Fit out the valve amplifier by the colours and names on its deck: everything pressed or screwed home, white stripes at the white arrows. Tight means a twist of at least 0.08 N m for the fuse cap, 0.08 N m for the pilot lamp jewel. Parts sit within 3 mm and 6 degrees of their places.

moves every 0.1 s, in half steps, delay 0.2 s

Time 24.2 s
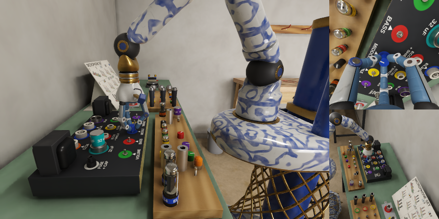C518 R473555383500600500400500497017t500485644i513508646m484509646e539445378

hold
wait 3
R500500500498498499500
R500502500498496499500
R499510502
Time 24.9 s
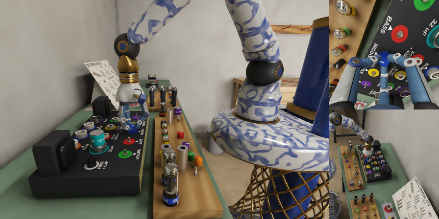C518 R473555383500600500400500497017t500485644i513508646m484509646e539445378

R499516502
R500524500
R500530500
R497526501m543475455
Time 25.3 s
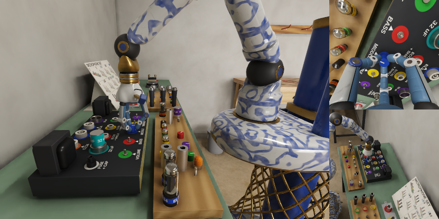C518 R473556383500600499400500495016t500485644i513508645m484509646e539445378

hold
hold
R499514502m543476457
R499504502
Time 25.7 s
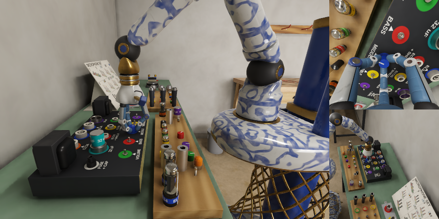C518 R473557383500600500400500495016t500485644i513507644m484508645e538446378

R499500502
R499496502
hold
R497496501
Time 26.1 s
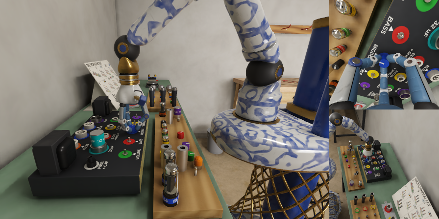C518 R473557383500600500400500495016t500485644i513508645m484508645e539446378

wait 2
Rt500519489i475485482m527485482
Rt500499500i499500500m501500500
Ri501500500m499500500
Rt500499500i501500500m499501500
Ri500500499
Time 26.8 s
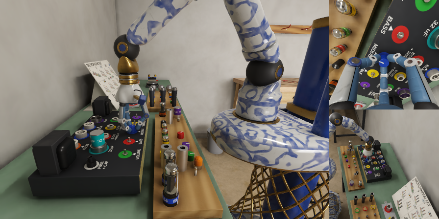C518 R473556383500600500400500495021t500482645i515509646m483509646e539445378

hold
Ri499500499
Rt500502499m501500499
Ri498500499
hold
Rt500502499
R500490500t500498499i501501499m498502500
R500474500i502501499
R509458499t500498499i502501499m498501500
R525450495t500498501i504502501
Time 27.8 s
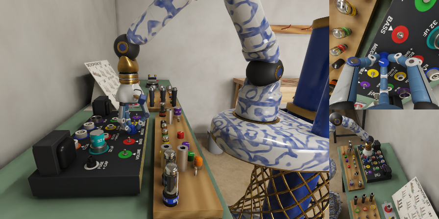C518 R473555383500600500400500495023t500481645i515510645m482510646e539445379

R553460486t500497502i504502502m498501501
R581480476t500497502i504502502e567462501
R604498473
R615506470501502498500t500498500
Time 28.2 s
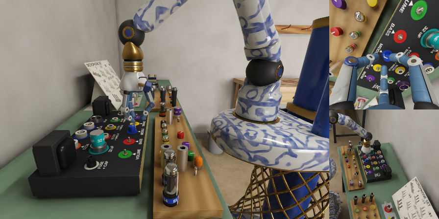C518 R479546382500600499400500495029t500478645i519512645m480511646e548439380

R617524469t500499500i501500500
R613552470
R592562475
R564554483
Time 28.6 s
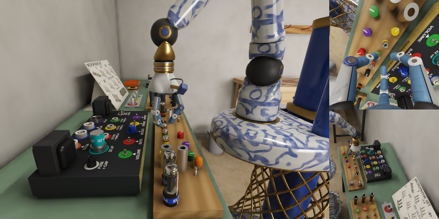C518 R503548375499600500400499496033t500475646i521513647m479512647e564431384

R536534493
R513512498
R502502501
hold
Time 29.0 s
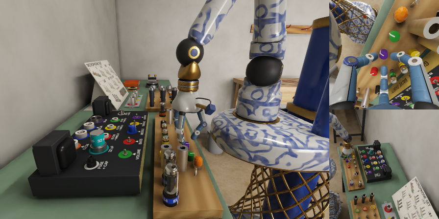C518 R518560371500600500400500496034t500475646i521513646m479512647e565431382

hold
hold
R499506497
R499512497502500501500
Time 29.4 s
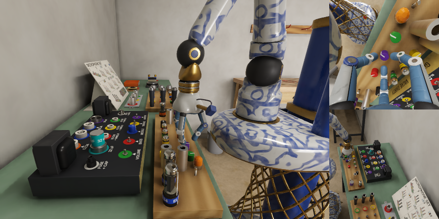C518 R518560371500600500400500496034t500475646i521513646m479512647e565431382

R498516499
R500520500
R500518500
R500514500
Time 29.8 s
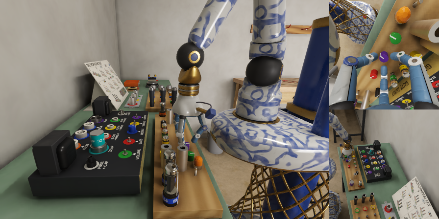C518 R518563371500600501400500496034t500475646i521513646m479512647e562433379

hold
hold
R500500500
hold
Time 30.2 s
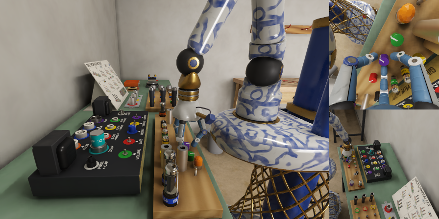C518 R518565371500600501400500496034t500475646i521513646m479512647e561433378

Rt500501501i498499500m503499500
Rt500504501i496498500m505498500
hold
Rt500505500i496497500m505497500
Rt500506500i496497500m505497500
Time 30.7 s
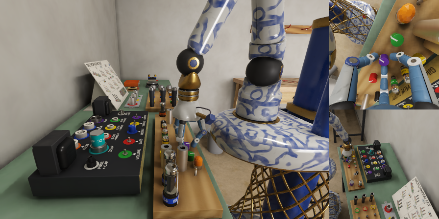C518 R518565371500600500400500496028t500478647i519511647m482511647e561433378

Rt500506500i496497500m505497500
Rt500502499i498499499m502498499
Rt500503498i496498498m504497497
hold
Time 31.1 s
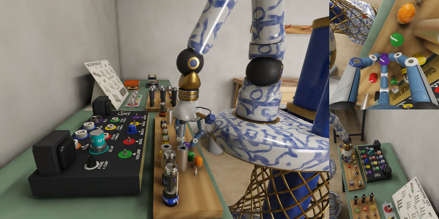C518 R518565371500600500400500496021t500482648i517510647m485509648e561433378

hold
hold
R497484503
R491464508
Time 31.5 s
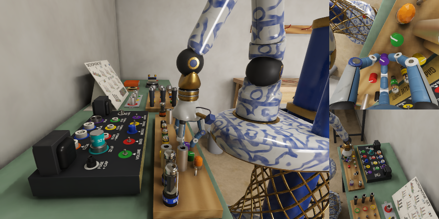C518 R518565371500600500400500496021t500481647i517510647m485509647e561433378

R477442524500498500500
R458428545500496500500
R434438567500492500500
R419462581500490500500
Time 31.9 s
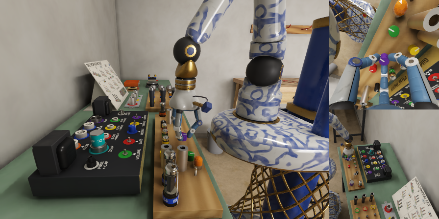C518 R513554376500600500400500494021t500481647i517510647m485509647e566430385

R413484585500490500500
R412494589500490500500
R412500589502492501500
R413500587502492501500e425536505
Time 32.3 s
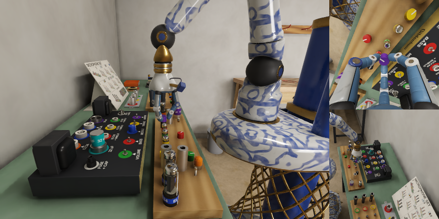C518 R494548395500600499401500487021t500481647i517510647m485509647e556433388

R416500582501490503500e429538511
R425502574501490503500
R446506556
R465510535499496502500
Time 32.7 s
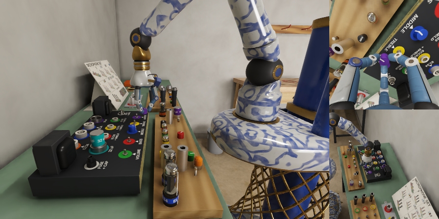C518 R477548413501600500402501480021t500481647i517510647m485509647e541441390

R484506516
R494502504i496498498m503498499
hold
hold
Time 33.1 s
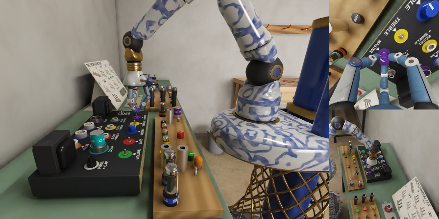C518 R472550417500600499402500478021t500481647i516510647m485509647e536444392

R499504502502504501500
R499508504502508501500
R499512502
R500516500
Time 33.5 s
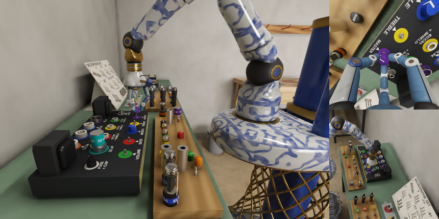C518 R471551418500600500402500481021t500481647i516510646m485509647e536444392

R500520500
R500520500
R500512500
hold
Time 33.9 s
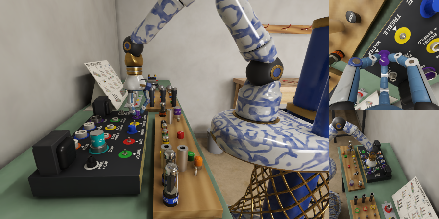C518 R471554418500600501402500482021t500482647i516510646m485509647e534445392

hold
Rt500512494i485491492m516491491
Rt500526485i470482478m531482477
R500502500t500536473i459476458m542476457
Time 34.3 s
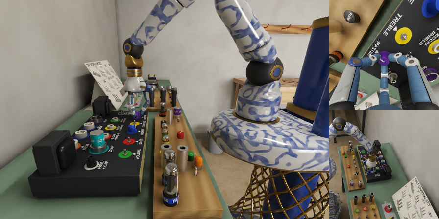C518 R471555418500600500402500481020t500482647i516509646m485509647e534446392

Rt500537471i458475455m543475454
Rm542475455
Rt500536473
hold
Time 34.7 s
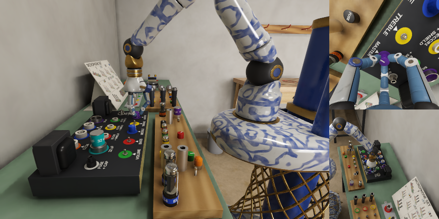C518 R471556418500600500402500481017t500484645i515509645m487509646e534446392

R501502498
hold
hold
hold
R500502500500502500500
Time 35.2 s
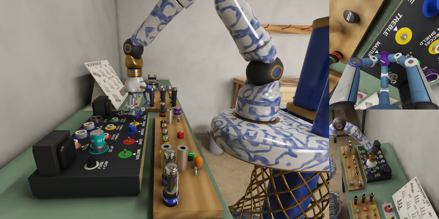C518 R471556418500600501402500481017t500484645i515509645m487509646e534446392

R500502500500504500500
R500510500
R500518500
R501524498
R499528497
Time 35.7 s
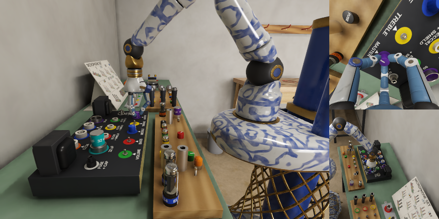C518 R471556418499600501401499483017t500484645i515509645m487509646e533446392

R499526497499500497500i458475458m541476457
hold
hold
R499514497
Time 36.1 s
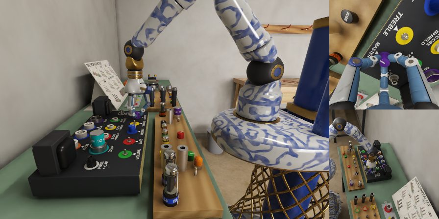C518 R472557418499600500401499483016t500485644i515509645m487508644e533447392

R499506497
R499500497
R499496497
R499496497
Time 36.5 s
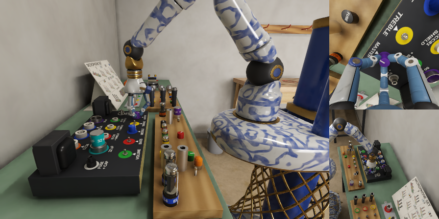C518 R471557418500600500401500483016t500485645i515509645m487507644e533447392

R499496497
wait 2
Rt500520489i474485483m525485483
Rt500501500i499500500m501500500
Rt500499500i501500500m499500500
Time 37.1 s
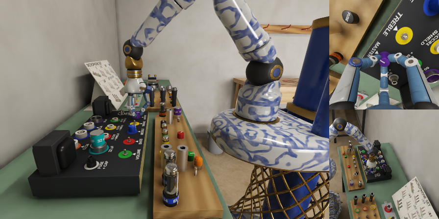C518 R472557418500600500401500483016t500484645i515509645m487508645e533446392

Rt500499499i501500499m500500499
Rt500500499i500500499m500500499
Rm501500499
hold
hold
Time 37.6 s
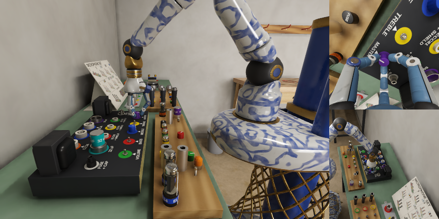C518 R471556418500600500401500483022t500481645i517510645m484509646e533446392

R500484500m502499499
R502468501t500502499
R514454502m503499499
R530450506500498500500t500501500i501500500m500501500
R557466512500496500500t500498501i501500501m497502501
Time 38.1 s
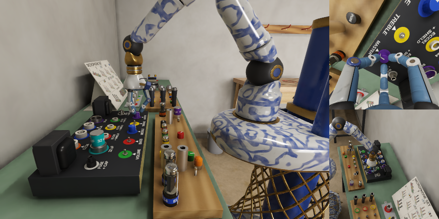C518 R472550418500600500401500483020t500482645i517510645m485508645e537443393

R583486517501494498500t500497501i502501501
R603496521501492498500t500497501m497502501
R612500524500490500500t500498501m498501501
R616500525500490500500t500498501
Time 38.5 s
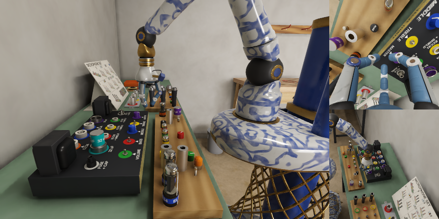C518 R489545421500600500402500479025t500480646i518511646m483510646e550435396

R608500523499490497500
R589508518499492496500
R569520514501494498500
R540544507
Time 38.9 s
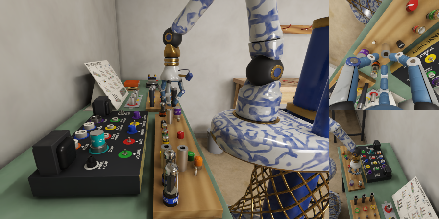C518 R509546426499600500404499473027t500478647i518511646m482511646e564429400

R516562503
R501558503e439518488
R501540503
R502520501
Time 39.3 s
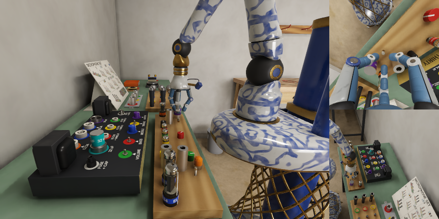C518 R517557428500600500404500471027t500478647i518511646m482511646e560430401

hold
R500500500
hold
R500500500t500502500i499499500m501499500
R500504500t500506498i493496497m507496497
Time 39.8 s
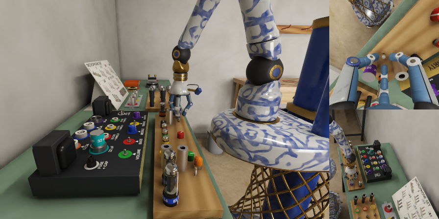C518 R517560428500600500404500471027t500478647i518511646m482511646e557431401

R501510503t500501500i499499500m501499500
R501516503
R500520500
R500518500
R500512500
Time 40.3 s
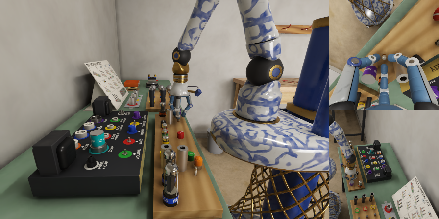C518 R517562428500600500404500471022t500480646i516509646m484509646e555432401

hold
hold
R500500500
hold
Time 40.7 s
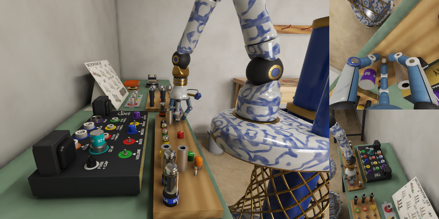C518 R517565428500600500404500471024t500480646i517510646m483510646e552433401

Rt500503500i499499500m502499500
Rt500505500i497498500m504498500
Rt500505500
Rt500505500i497498500m504498500
Rt500505500i496498500m504498500
Rt500505500m504498500
